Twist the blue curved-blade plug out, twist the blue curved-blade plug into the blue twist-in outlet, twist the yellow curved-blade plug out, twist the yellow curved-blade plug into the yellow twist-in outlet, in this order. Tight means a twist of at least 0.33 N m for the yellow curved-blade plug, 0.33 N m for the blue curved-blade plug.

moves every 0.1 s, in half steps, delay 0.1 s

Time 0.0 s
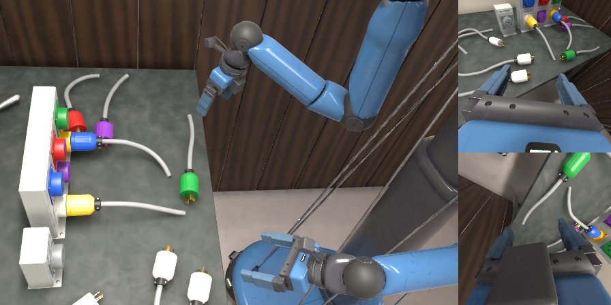C552 R528736472479598498440486421094e613702449 L552732363421550536545507589094e676695359

hold
B503503500
B510512500
B519524500
B527534500
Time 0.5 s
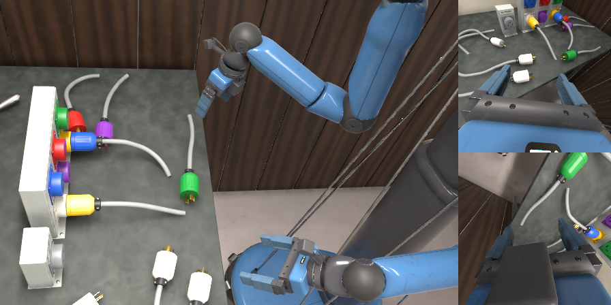C552 R527736469479598497440485422094e612702446 L551731361421550536545508589094e675695357

B533540500
B535543500
B533541500
B528535500
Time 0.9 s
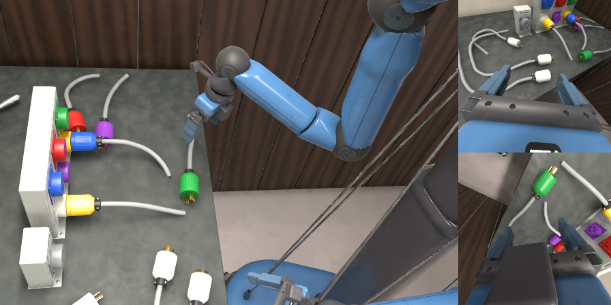C552 R519735445480598498440486421094e605702426 L544732337421550536545506589094e669695336

B521525500
B512514500
hold
hold
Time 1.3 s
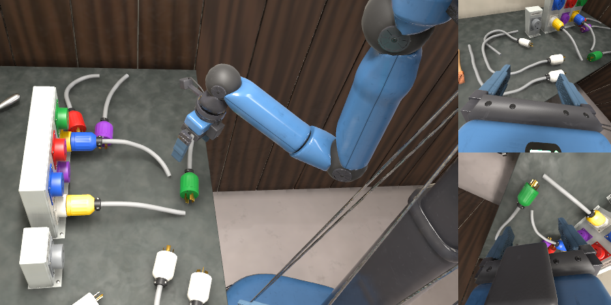C552 R515735434480598498440486421094e600702411 L540732325422550537546506589094e664695322

hold
hold
hold
hold
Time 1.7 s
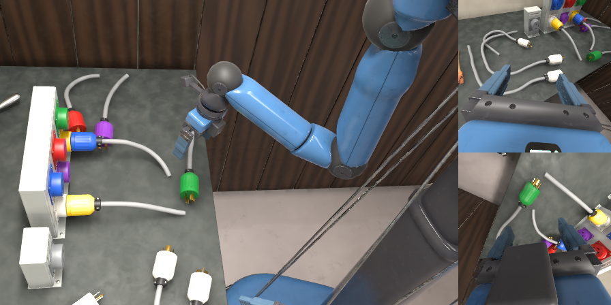C552 R516736435479598498440485421094e600702412 L540732327421550536545507589094e664695322

hold
hold
hold
hold
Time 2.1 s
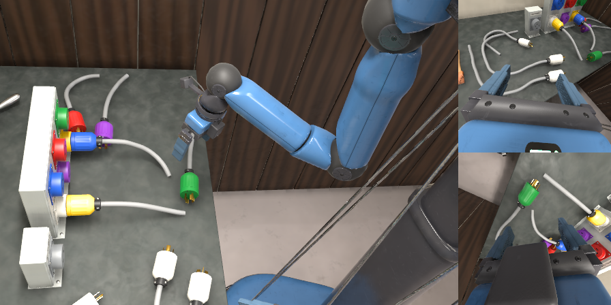C552 R516736435479598498440486421094e600702411 L540732326421550536545507589094e664695322

R500500500496526500474
R499500498488556499500
R499498498483580497500
R500498500479598497500
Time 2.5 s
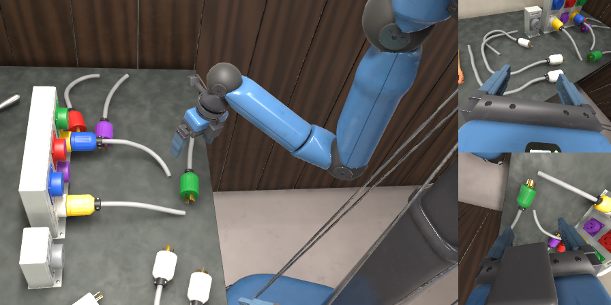C552 R516736435479598498420482442094e600702412 L540732326421550536545507589094e664695322

R501500502477604498500
R501500502477606498500
R500500500479606497500
R499500498479606497500
